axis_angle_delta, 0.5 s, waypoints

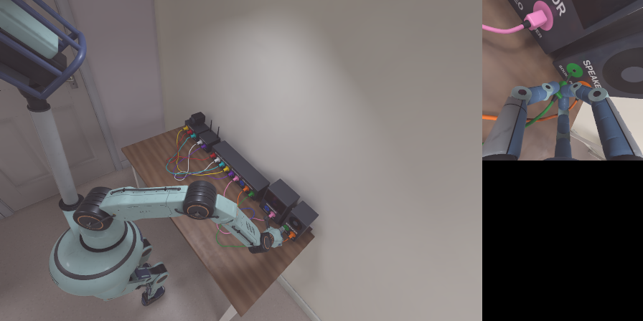R 591 -457 858, 79 -5 -61, 25 -88 40, 7, tips 0 -14 146, 5 2 142, -12 9 146. Base. Camera -31 -554 1889, 56 41 -72, 72 -67 18

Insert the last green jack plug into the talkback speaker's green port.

position: 1.7 -0.1 0.0; rotation: -0.02 0.91 -0.42 0.6; gripper: 0.0; thumb: 0.0 0.9 -0.4; index: -0.5 -0.3 -0.3; middle: 1.2 -0.9 -0.7
base: 0.0 0.0 0.0
